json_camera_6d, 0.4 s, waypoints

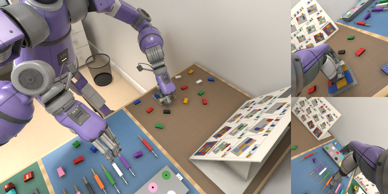R -125 116 478, 4 66 75, 85 37 -37, 96, tips 15 -12 123, 21 106 124, 4 106 125, -13 107 122. L 90 17 842, 4 67 75, -51 -63 59, 4, tips 18 -32 107, 18 -58 109, 6 -45 63, -11 -43 56. Base. Camera 655, -4 -66 -75
{"right": {"position": [-0.125, 0.116, 0.478], "rotation": [0.520, -0.650, 0.554, 0.853, 0.368, -0.370], "gripper": 0.096, "thumb": [0.015, -0.012, 0.123], "index": [0.021, 0.106, 0.124], "middle": [0.004, 0.106, 0.125], "ring": [-0.013, 0.107, 0.122]}, "left": {"position": [0.090, 0.017, 0.842], "rotation": [-0.857, 0.406, -0.319, -0.515, -0.626, 0.586], "gripper": 0.004, "thumb": [0.018, -0.032, 0.107], "index": [0.018, -0.058, 0.109], "middle": [0.006, -0.045, 0.063], "ring": [-0.011, -0.043, 0.056]}, "base": [0.000, 0.000, 0.000]}

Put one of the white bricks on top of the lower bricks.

{"right": {"position": [-0.124, 0.116, 0.479], "rotation": [0.520, -0.650, 0.554, 0.853, 0.368, -0.369], "gripper": 0.096, "thumb": [0.015, -0.012, 0.123], "index": [0.021, 0.106, 0.124], "middle": [0.004, 0.106, 0.125], "ring": [-0.013, 0.107, 0.122]}, "left": {"position": [0.089, 0.014, 0.839], "rotation": [-0.856, 0.405, -0.320, -0.515, -0.628, 0.583], "gripper": 0.000, "thumb": [0.018, -0.039, 0.103], "index": [0.020, -0.049, 0.104], "middle": [0.006, -0.045, 0.063], "ring": [-0.011, -0.043, 0.056]}, "base": [0.000, 0.000, 0.000]}
